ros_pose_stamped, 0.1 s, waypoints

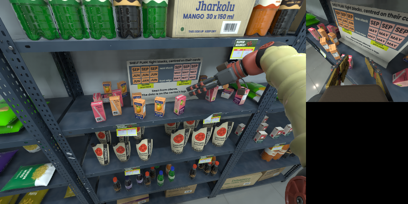R 556 -117 141, 60 50 -63, 65 -76 1, 58. Base. Head -10 32. Camera 62 174 400, 83 -15 -53, -17 -98 0
pose: {position: {x: 0.5559, y: -0.1172, z: 0.1412}, orientation: {x: -0.847, y: -0.312, z: -0.406, w: 0.143}}
gripper: {position: 0.0575}
base: {forward: 0.0000, left: 0.0000, turn_left: 0.000}
head: {pan: -0.174, tilt: 0.559}

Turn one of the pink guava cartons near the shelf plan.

pose: {position: {x: 0.5734, y: -0.2144, z: 0.1289}, orientation: {x: -0.871, y: -0.207, z: -0.436, w: 0.096}}
base: {forward: -0.0007, left: 0.0000, turn_left: 0.000}
head: {pan: -0.176, tilt: 0.561}
